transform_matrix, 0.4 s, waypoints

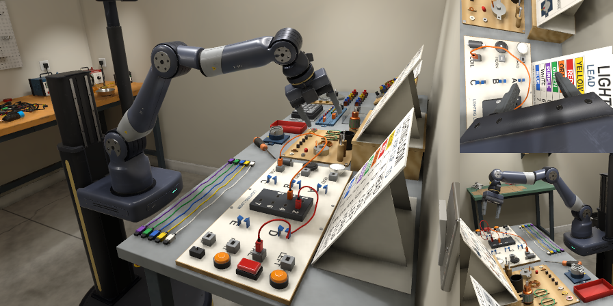R 709 115 250, 33 41 -85, 87 22 44, 76. Base. Camera 924 -781 511, -46 81 -37, 88 48 -6
matrix: -0.370 0.869 0.328 0.709 0.884 0.221 0.412 0.115 0.286 0.443 -0.850 0.250; gripper: 0.076
base: 0.000 0.000 0.000

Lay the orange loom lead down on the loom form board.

matrix: -0.439 0.869 0.229 0.709 0.814 0.277 0.510 0.130 0.380 0.410 -0.829 0.196; gripper: 0.026
